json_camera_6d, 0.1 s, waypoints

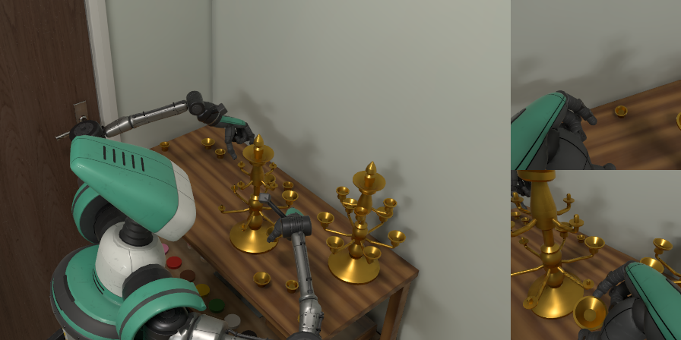R 57 167 1728, -44 50 75, 54 -52 66, 28, tips 14 17 124, 15 75 126, 6 44 64, -10 42 57, -22 41 52. L -39 -60 2002, 27 92 29, -75 39 -54, 38, tips 15 -11 124, 14 -83 125, 6 -44 74, -10 -40 66, -22 -39 60. Base. Camera 1336, 4 -79 -61
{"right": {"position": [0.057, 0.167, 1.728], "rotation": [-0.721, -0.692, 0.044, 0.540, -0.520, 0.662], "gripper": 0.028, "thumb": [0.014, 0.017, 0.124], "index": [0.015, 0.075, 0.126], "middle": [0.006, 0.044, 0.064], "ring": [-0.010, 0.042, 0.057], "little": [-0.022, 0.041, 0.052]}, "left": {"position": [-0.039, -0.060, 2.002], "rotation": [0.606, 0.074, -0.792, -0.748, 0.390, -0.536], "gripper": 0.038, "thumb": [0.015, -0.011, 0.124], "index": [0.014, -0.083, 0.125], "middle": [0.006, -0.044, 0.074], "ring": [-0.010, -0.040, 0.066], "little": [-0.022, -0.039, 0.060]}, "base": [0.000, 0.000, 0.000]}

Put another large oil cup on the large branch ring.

{"right": {"position": [0.071, 0.131, 1.731], "rotation": [-0.716, -0.697, 0.049, 0.547, -0.516, 0.659], "gripper": 0.014, "thumb": [0.015, 0.025, 0.123], "index": [0.015, 0.066, 0.124], "middle": [0.006, 0.045, 0.063], "ring": [-0.010, 0.041, 0.057], "little": [-0.021, 0.040, 0.052]}, "left": {"position": [-0.062, -0.087, 2.044], "rotation": [0.613, 0.081, -0.786, -0.743, 0.397, -0.539], "gripper": 0.038, "thumb": [0.014, -0.010, 0.124], "index": [0.015, -0.082, 0.125], "middle": [0.006, -0.044, 0.074], "ring": [-0.010, -0.040, 0.066], "little": [-0.021, -0.039, 0.060]}, "base": [0.000, 0.000, -0.001]}
